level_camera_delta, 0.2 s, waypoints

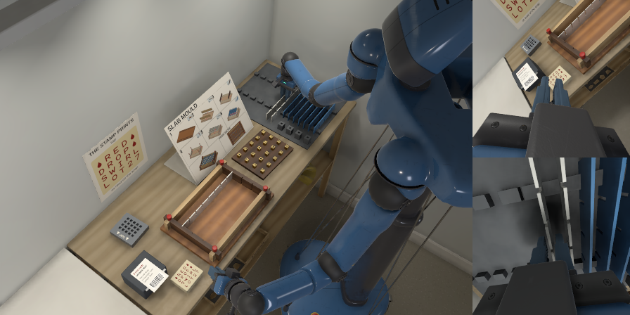R 264 1536 1589, 0 100 0, 81 0 -59, 16. L -46 1329 584, -48 57 67, 83 55 12, 10. Base. Camera 1580, 1 79 62, 100 -2 0

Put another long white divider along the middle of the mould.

R500500500500500500487 L500500500 B500500500
